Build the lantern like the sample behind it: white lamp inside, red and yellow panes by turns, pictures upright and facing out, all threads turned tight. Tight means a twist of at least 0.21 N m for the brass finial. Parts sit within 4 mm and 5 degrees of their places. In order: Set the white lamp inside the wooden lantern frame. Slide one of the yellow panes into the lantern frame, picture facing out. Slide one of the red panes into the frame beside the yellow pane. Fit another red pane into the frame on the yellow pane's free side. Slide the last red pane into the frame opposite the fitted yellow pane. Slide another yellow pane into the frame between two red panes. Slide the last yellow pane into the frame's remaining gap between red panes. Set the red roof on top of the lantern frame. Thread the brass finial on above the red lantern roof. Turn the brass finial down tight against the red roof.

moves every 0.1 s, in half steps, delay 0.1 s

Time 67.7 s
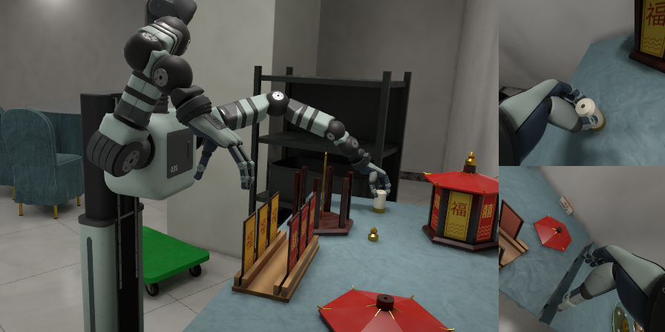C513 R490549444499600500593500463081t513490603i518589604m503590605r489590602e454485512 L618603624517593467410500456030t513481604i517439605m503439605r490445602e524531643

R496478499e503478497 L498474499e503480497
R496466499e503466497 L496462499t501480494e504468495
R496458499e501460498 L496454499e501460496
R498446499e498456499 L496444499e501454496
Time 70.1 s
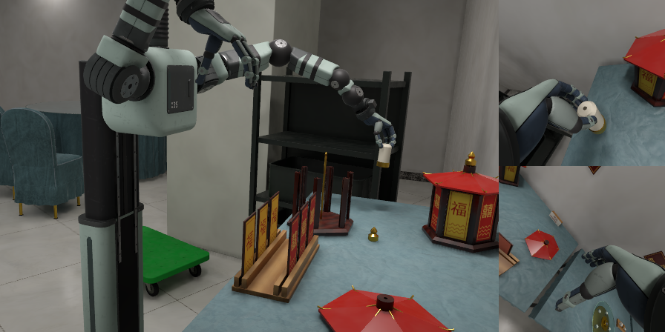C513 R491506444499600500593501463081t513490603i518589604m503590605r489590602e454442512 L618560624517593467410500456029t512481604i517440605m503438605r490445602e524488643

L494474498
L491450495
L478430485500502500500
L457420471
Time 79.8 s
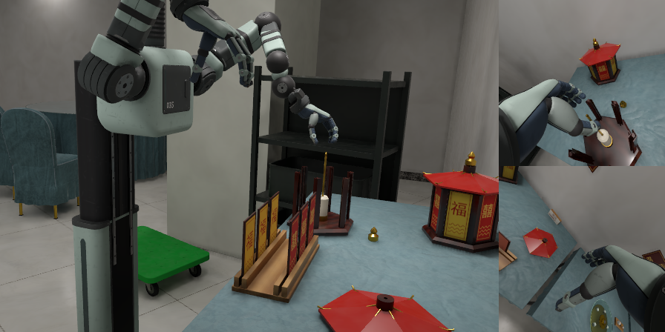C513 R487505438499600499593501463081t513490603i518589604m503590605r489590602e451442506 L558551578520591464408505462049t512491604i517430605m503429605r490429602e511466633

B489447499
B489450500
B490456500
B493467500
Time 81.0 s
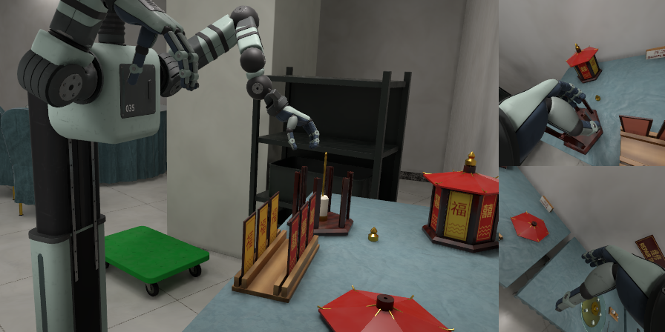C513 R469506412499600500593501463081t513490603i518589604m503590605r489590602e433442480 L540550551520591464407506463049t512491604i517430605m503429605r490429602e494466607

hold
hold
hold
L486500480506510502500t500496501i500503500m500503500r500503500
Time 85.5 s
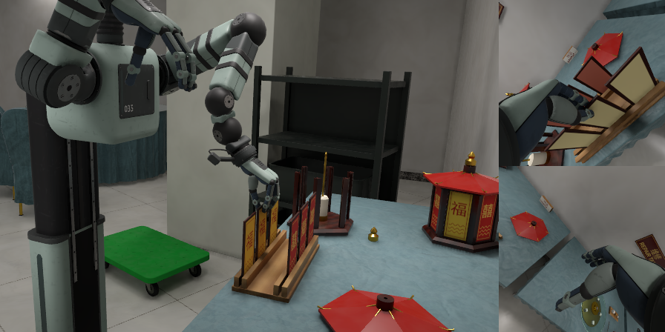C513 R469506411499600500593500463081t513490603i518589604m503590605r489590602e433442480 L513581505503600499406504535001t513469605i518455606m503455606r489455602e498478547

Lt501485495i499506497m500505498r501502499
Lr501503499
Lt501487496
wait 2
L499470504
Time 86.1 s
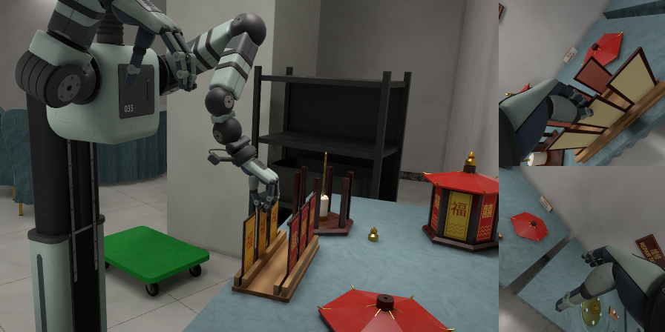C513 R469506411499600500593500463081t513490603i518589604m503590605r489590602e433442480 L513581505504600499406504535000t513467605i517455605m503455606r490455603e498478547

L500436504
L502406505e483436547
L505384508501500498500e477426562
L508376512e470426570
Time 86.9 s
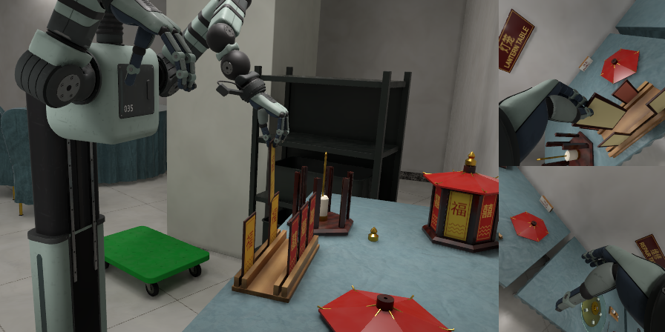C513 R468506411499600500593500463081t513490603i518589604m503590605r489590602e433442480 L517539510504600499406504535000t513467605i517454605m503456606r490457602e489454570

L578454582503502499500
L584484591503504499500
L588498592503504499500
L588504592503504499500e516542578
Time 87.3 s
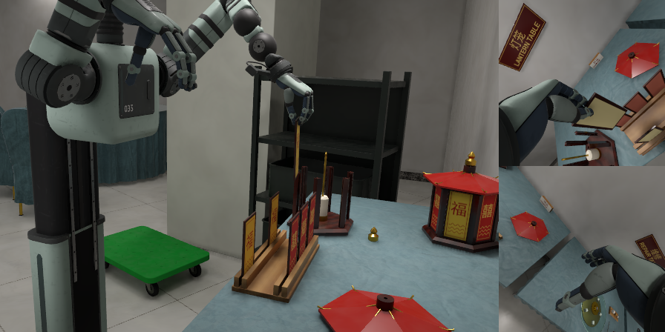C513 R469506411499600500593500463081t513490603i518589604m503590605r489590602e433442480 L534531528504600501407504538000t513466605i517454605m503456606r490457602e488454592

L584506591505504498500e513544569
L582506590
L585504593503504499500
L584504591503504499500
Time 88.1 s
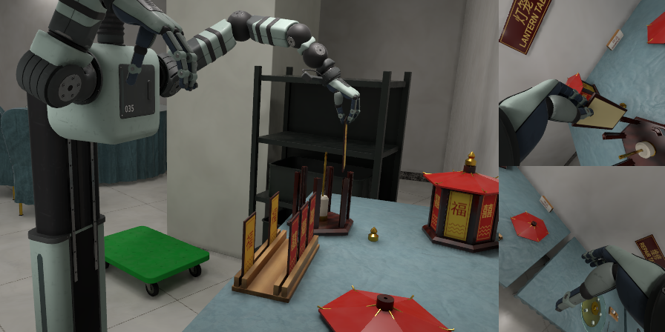C513 R469506412499600500593500463081t513490603i518589604m503590605r489590602e433442480 L572534567506600504410503543000t513466605i517454605m503456606r490457602e491470615

L529512532
L513510516
L504508508
L499504502
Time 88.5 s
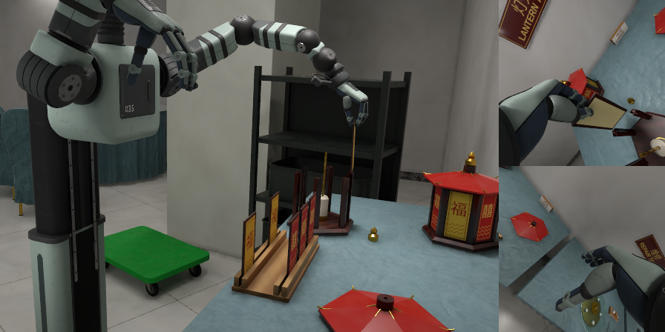C513 R469506412499600500593500463081t513490603i518589604m503590605r489590602e433442480 L578537573506600505410503543000t513466605i517454605m503456606r490457602e494472614

L498502499t499488496i500508497r499500500
hold
L496498499
hold
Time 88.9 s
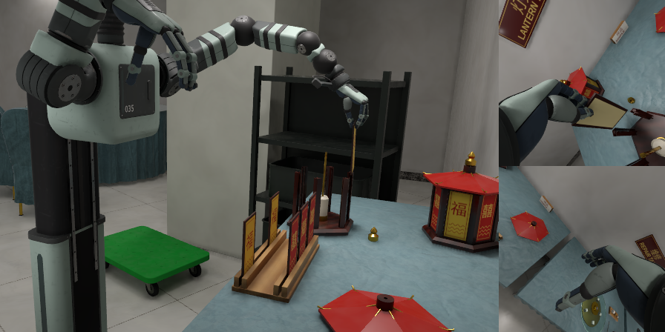C513 R469506412499600500593500463081t513490603i518589604m503590605r489590602e433442480 L578538574506600505410503543000t513467605i518454605m503456606r489456602e494473615

hold
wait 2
L495496496
hold
L495498496
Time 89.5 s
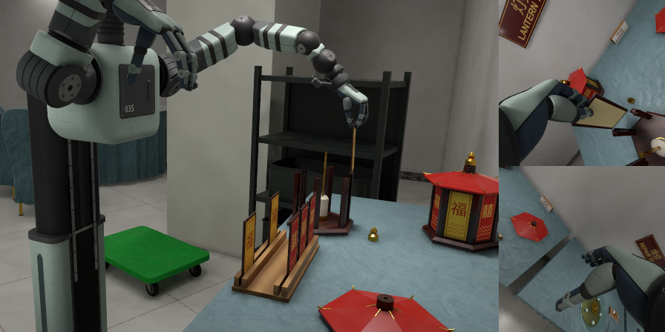C513 R469506412499600500593500463081t513490603i518589604m503590605r489590602e433442480 L578538573506600505410503543000t513467605i518454605m503456606r489456602e494473615

hold
hold
L491500501503506499500
L486502503505510498500
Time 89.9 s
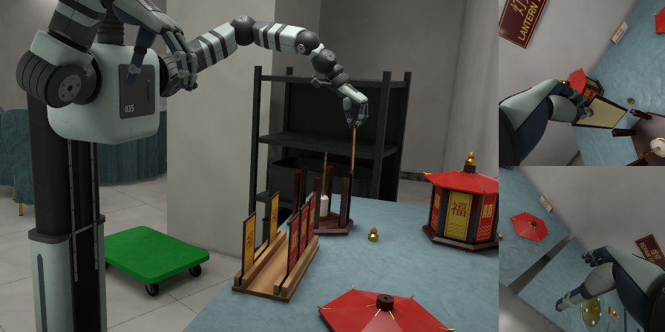C513 R469506412499600500593500463081t513490603i518589604m503590605r489590602e433442480 L578538573506600505410503544000t513467605i518454605m503456606r489456602e494473614

L488502504
L491502501502504501500
L496506500
L496512499
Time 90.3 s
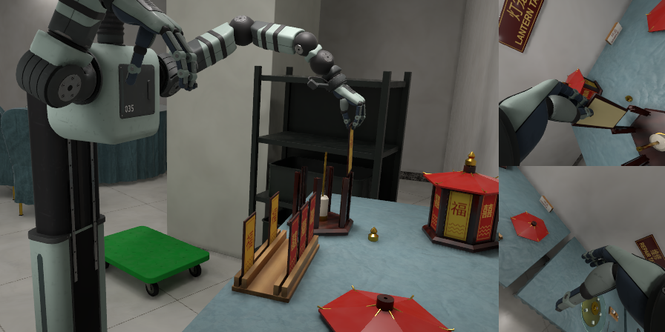C513 R469506412499600500593500463081t513490603i518589604m503590605r489590602e433442480 L576539574507599507412503548000t513467605i518454605m503456606r489456602e493473616

L494510493
L493504489
L496504494498500499500
L497508503496500500500
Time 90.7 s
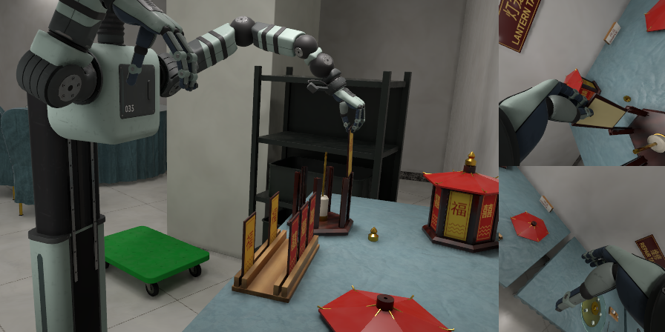C513 R469506412499600500593501463081t513490603i518589604m503590605r489590602e433442480 L576541572507599507412502548000t513467605i518454605m503456606r489456602e493473616

L500510511493500502500
L503510516490500503500
L502506511
L499502504
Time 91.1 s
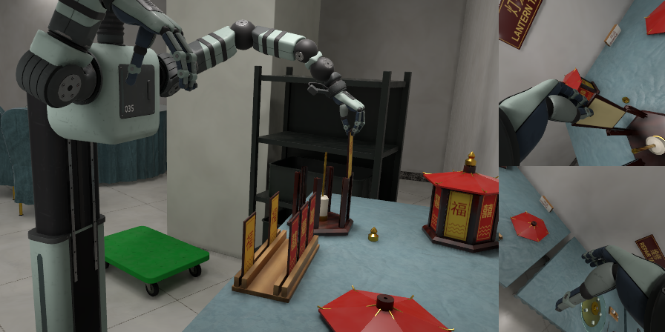C513 R469506412499600500593500463081t513490603i518589604m503590605r489590602e433442480 L576543575505600502412504548000t513467605i518454605m503456606r489456602e493476618

Lr501502499
hold
hold
hold
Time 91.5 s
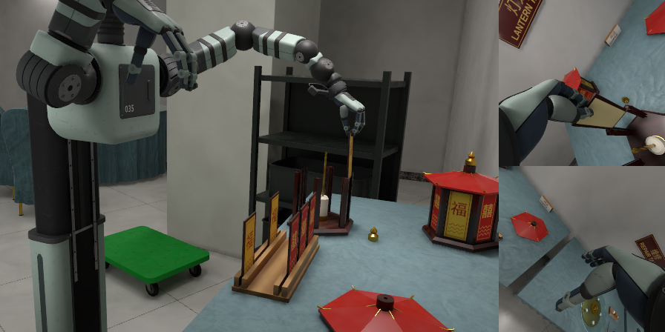C513 R469506411499600500593500463081t513490603i518589604m503590605r489590602e433442480 L576544575505600502412504548000t513467605i518454605m503456606r490457602e494476618

L500522500499500502500
L504546501498500506500r500501500
L504566501498500506500e524536492
L504578500499500504500e526542493
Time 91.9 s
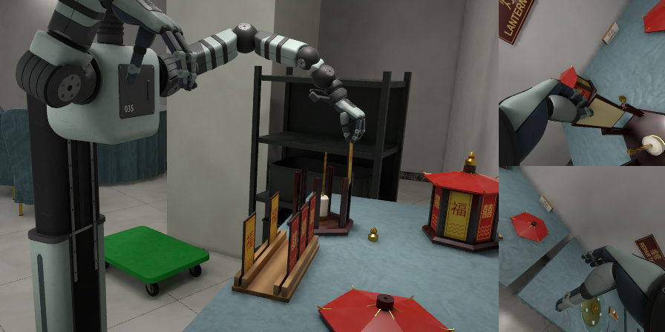C513 R469506412499600500593500463081t513490603i518589604m503590605r489590602e433442480 L577550575503600501412502548000t513467605i518454605m503456606r490457602e495479617

L502584501
L496582499
L494574498
L494564498
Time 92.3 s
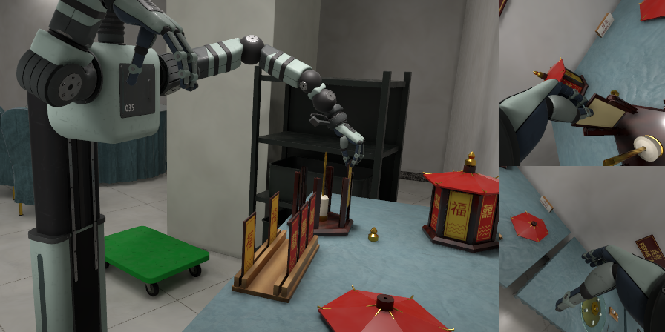C513 R469506412499600500593500463081t513490603i518589604m503590605r489590602e433442480 L578569576501600501412501548000t512467605i518454605m503456606r490457602e500487616

L494546498
L494532498499500502500t500491497i499506498m501504498
L494516498t500497499i500502499m500501499r500501500
Lt500501500i501500500m500499500r500499500
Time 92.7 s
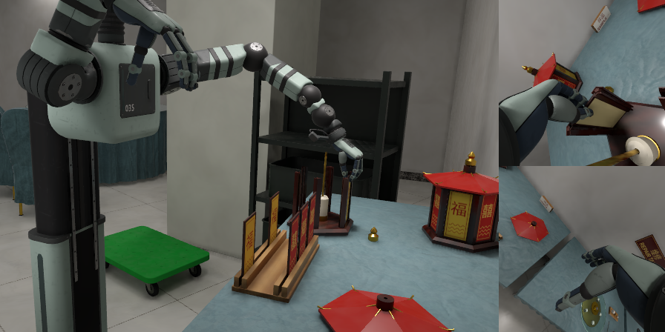C513 R469506412499600500593501463081t513490603i518589604m503590605r489590602e433442480 L578578576501600501412500548000t512467605i517454605m503456606r489457602e502492615

Li500499500
Lt500501500i500499500m500499500r500499500
Lt500501500m500499500r500499500
Lt500503500i500497500m500497500r500497500
L496496499t500506499i500493499m500493499r500493500
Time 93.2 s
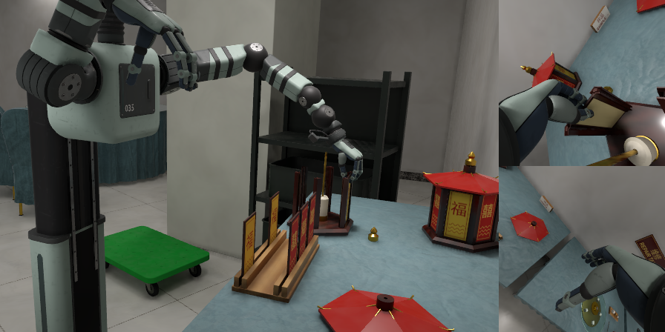C513 R469506412499600500593501463081t513490603i518589604m503590605r489590602e433442480 L578579575501600501412500548003t512469605i518452606m503453606r489455603e503493615

Lt500508499i500490499m500491499r500493499
Li500494500m500494500r500492500
Li500498500
Li500501500
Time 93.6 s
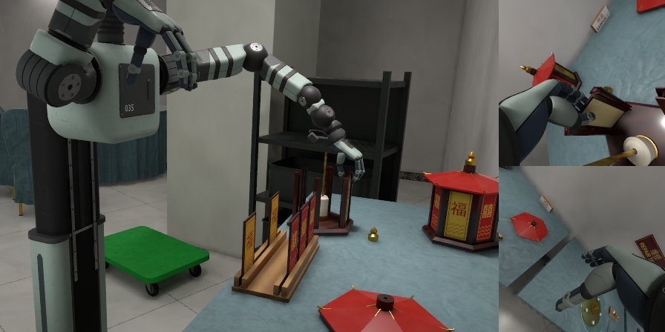C513 R469506412499600500593500463081t513490603i518589604m503590605r489590602e433442480 L578579575500600500412500548019t512476604i518443605m503445605r489448602e503493615

hold
hold
L496476499
L495450496
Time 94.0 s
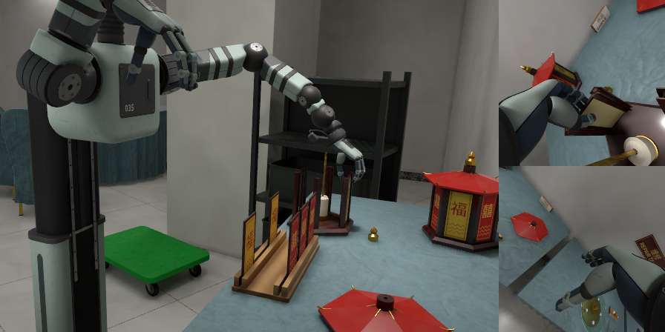C513 R469506412499600500593500463081t513490603i518589604m503590605r489590602e433442480 L578578575500600501412500548020t512477604i518444605m503445606r489445602e503493615

L484428481501498498500
L468422460501496498500
L450442434501494498500e491470497
L436468413499492497500e500478483
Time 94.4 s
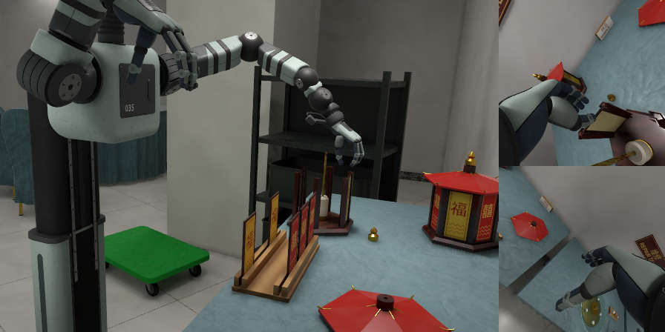C513 R469506412499600500593500463081t513490603i518589604m503590605r489590602e433442480 L574564569502600500411501546020t512477604i518444605m503445606r489445602e499485616

L431488404498492499500
L429498403498492499500
L427502403499492497500
L427506403499492497500
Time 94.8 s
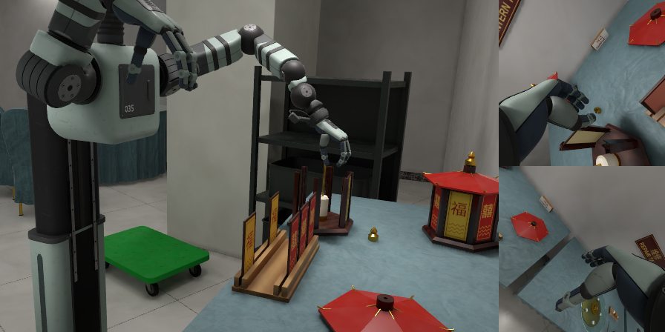C513 R469506411499600500593501463081t513490603i518589604m503590605r489590602e433442480 L559562548503600499409503540020t512477604i518444605m503445606r489445602e500480610

L433520411498492499500
L443536424498492499500e527510421
L461548449
L480548478
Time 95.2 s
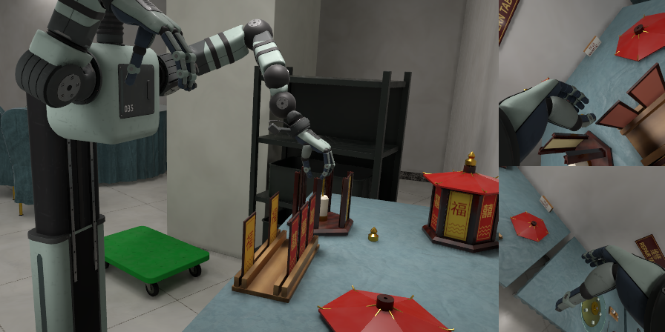C513 R469506411499600500593500463081t513490603i518589604m503590605r489590602e433442480 L546567530504600499406504535020t512477604i518444605m503445606r489445602e505477594

L493530495
L497510501
hold
hold
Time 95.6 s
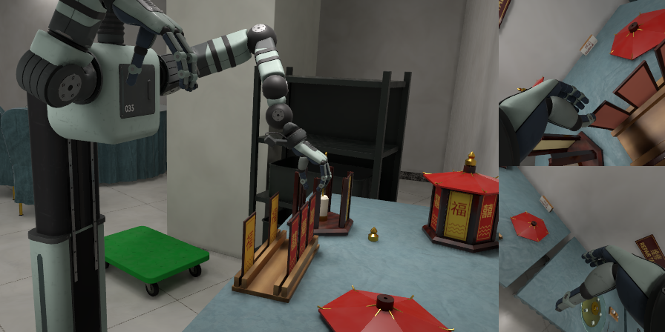C513 R469506411499600500593501463081t513490603i518589604m503590605r489590602e433442480 L545573529504600499406504535020t512477604i518444605m503445606r489445602e507481589

L497498501
hold
hold
hold
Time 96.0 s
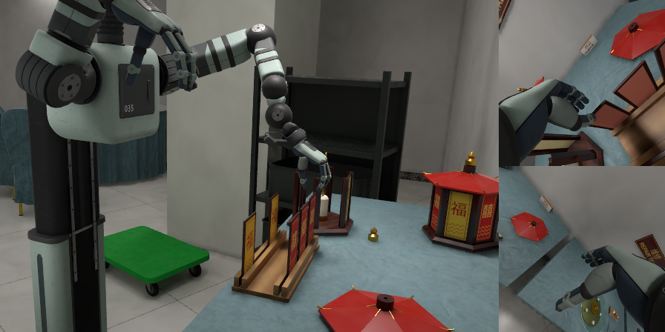C513 R469506411499600500593500463081t513490603i518589604m503590605r489590602e433442480 L545573529504600499406504535020t512477604i518444605m503445606r489445602e507481589

L499498502
L499500502
L499500502
hold
hold
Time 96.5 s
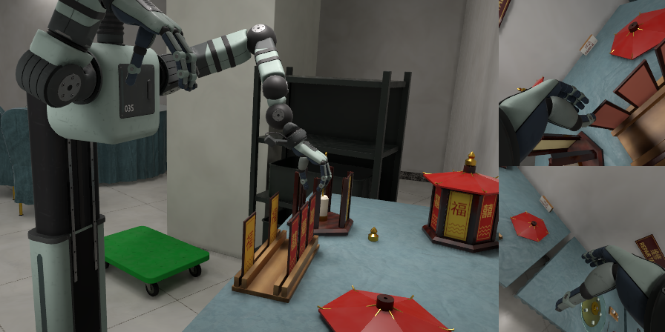C513 R469506411499600500593500463081t513490603i518589604m503590605r489590602e433442480 L545573529504600499406504535020t512477604i518444605m503445606r489445602e507481589

L499514502500498500500t500498500m500503499r500502500
L499530502t500495500i500504500m500506499r500506500
L499536502
L499530502t500496500i500504500m500504500r500505500
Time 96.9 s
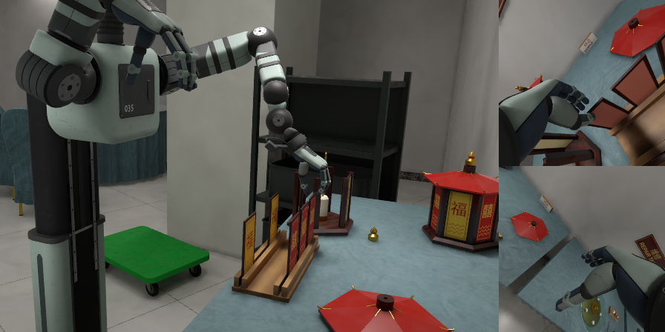C513 R469506411499600500593500463081t513490603i518589604m503590605r489590602e433442480 L545578529504600499406504534014t512474604i518446605m503449605r489448603e508483588

L497516501t500496500i500504500
L497504501499500497500t501500500i500501500m500499500
Lt501496499i500502500m501501500
Lt500499500i500501500r500502500
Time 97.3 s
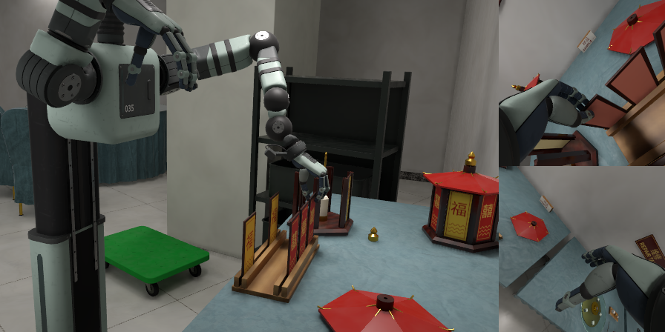C513 R469506411499600500593501463081t513490603i518589604m503590605r489590602e433442480 L546581529505600499406505534008t513471604i518450605m503451605r489452602e509486587

Lt500496500i500504500m500504500r500506500
Li500504500m500504500
L498500499t500496500i500505500m500504500
Lt500501500i500505500m500505500r500501499
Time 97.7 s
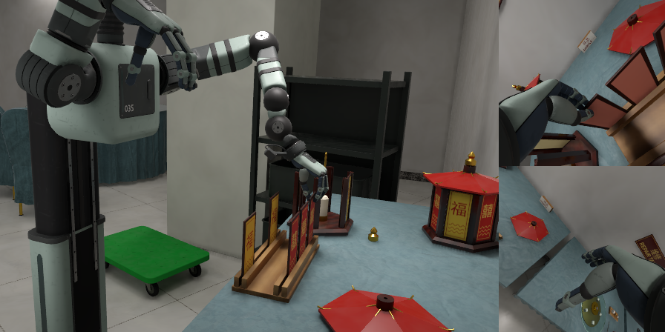C513 R469506411499600500593500463081t513490603i518589604m503590605r489590602e433442480 L546581529505600499406505534002t513469605i518453605m503454605r489455603e509486588

Lt500498499i500502500m499500500r500502499
Lt501493498i499501499m500500499
Lt501487496i499502498m500500499
Lt501487496i499504498m501502499r501502499
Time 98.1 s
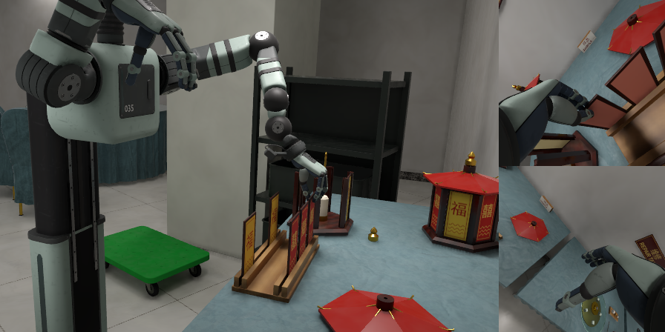C513 R469506411499600500593500463081t513490603i518589604m503590605r489590602e433442480 L545581529505600499406505534001t513469604i518455605m503455605r489456603e509486587

L497498501i500505498m500503499r501503499
Li500506498m500504498
hold
Lr501504498
L498494499
L497476501
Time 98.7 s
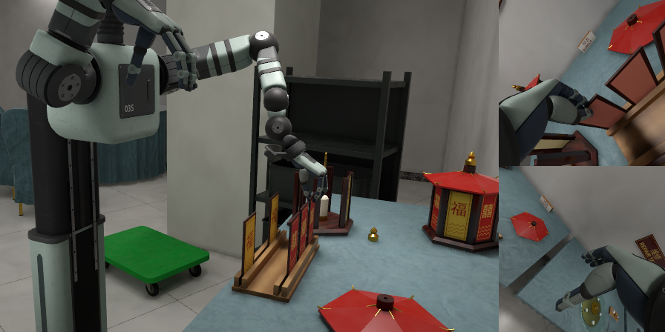C513 R469506411499600500593501463081t513490603i518589604m503590605r489590602e433442480 L545581529505600499406505534000t513467604i518455605m503455605r489456603e509486587

L499452502
L501422509500496500500
L508402518502490501500r500502499e474448524
L515396535502484501500
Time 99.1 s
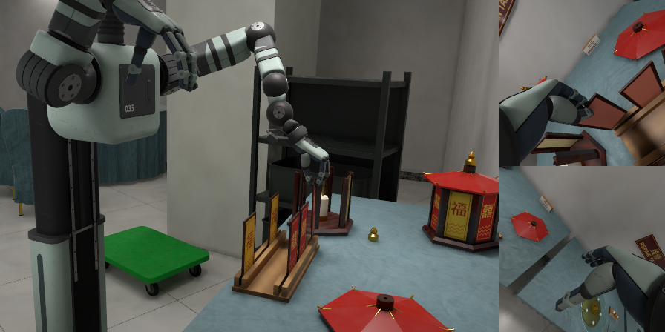C513 R469506411499600500593501463081t513490603i518589604m503590605r489590602e433442480 L546568530505600499406505532000t513467604i518455605m503456605r490457602e506479590

L526398552503478499500
L531408565503472499500
L537412573504468500500
L539416574504468500500
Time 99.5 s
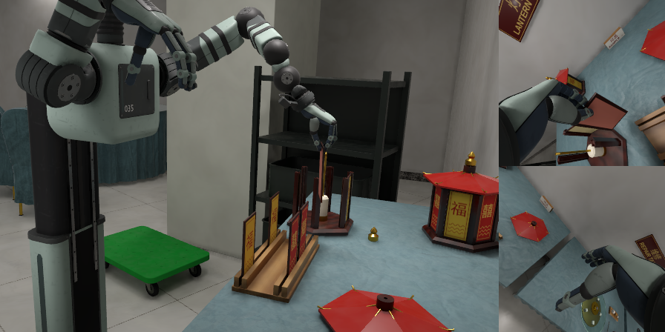C513 R469506411499600500593500463081t513490603i518589604m503590605r489590602e433442480 L552547542505600501401505515000t513467604i518455605m503456605r489457602e499469598

L540414577503466499500
L538416576503466499500
L537422578504466500500e487484501
L542438584504464501500e493486491
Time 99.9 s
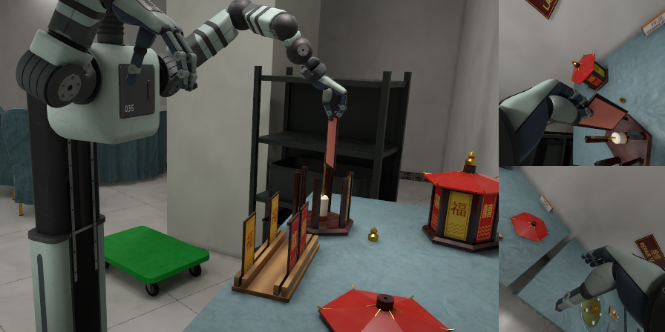C513 R469506411499600500593500463081t513490603i518589604m503590605r489590602e433442480 L561529559505600504401505489000t513467604i518455605m503456605r489457602e492462602

L547460592504460501500e495486479
L548500595504458500500
L544536589504460500500
L536554575504468501500
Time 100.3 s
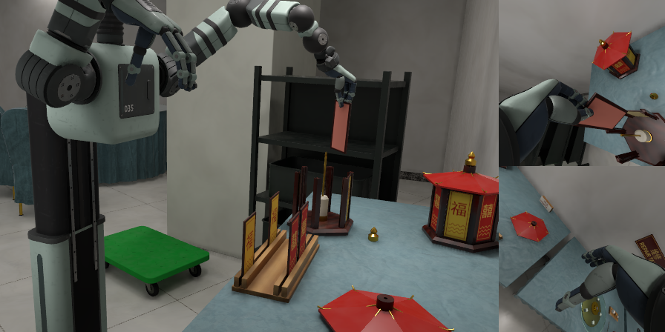C513 R469506411499600500593500463081t513490603i518589604m503590605r489590602e433442480 L571525579502600507408504460000t513467604i518455605m503456605r489457602e492461600

L528554557502476501500t500489496r500500501
L517544540503482499500
L510530525503490499500
L503516514501494498500r500502499
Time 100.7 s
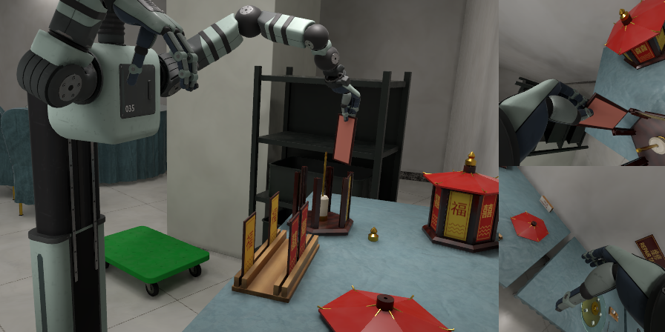C513 R469506412499600500593501463081t513490603i518589604m503590605r489590602e433442480 L577536591499600509416505446000t513467604i518455605m503456605r489456603e498467598

L499510508500496500500
hold
L498500499
hold
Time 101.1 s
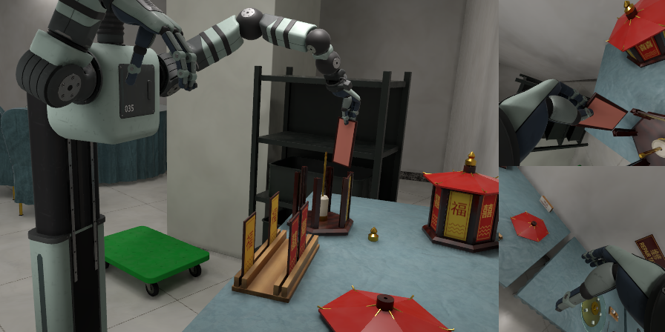C513 R469506412499600500593500463081t513490603i518589604m503590605r489590602e433442480 L578538593499600509418505444000t513467604i518455605m503456605r489457603e499469597

hold
hold
hold
hold
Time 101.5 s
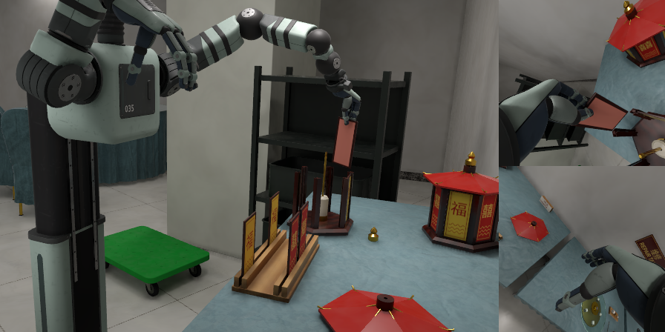C513 R469506411499600500593500463081t513490603i518589604m503590605r489590602e433442480 L578538593499600509417505444000t513467604i518455605m503456605r489457603e499469597

L496498499
hold
L496498499
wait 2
L492500497498504499500
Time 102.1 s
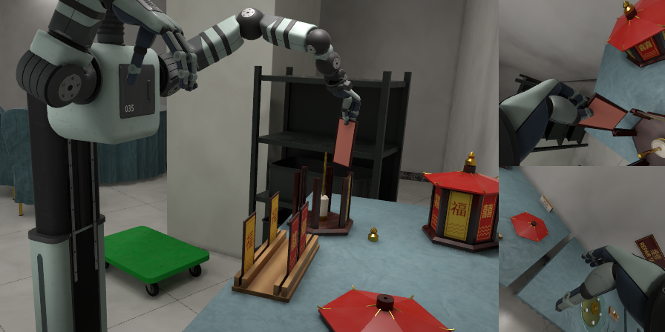C513 R469506411499600500593500463081t513490603i518589604m503590605r489590602e433442480 L578538592499600509417505444000t513467604i518455605m503456605r489457603e499469597

L489502496499508497500
L491502497501508498500
L494500498500506500500
L496506499
